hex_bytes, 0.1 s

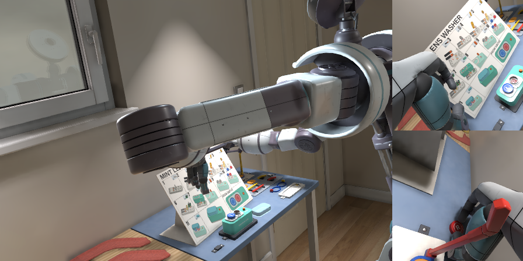R -11 736 1741, -9 99 5, -82 -4 -58, 12, tips 24 34 133, 26 79 135, 9 54 88. L -58 521 1199, 0 100 -1, 35 0 -94, 20, tips 24 -30 133, 25 -86 135, 9 -54 93. Base. Camera 740, -3 24 97, 99 14 0

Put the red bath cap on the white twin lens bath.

7F98057A4800800800FFF8008008008057F38018008027F2800800800800800800D5D800800800800800800800800800800800800
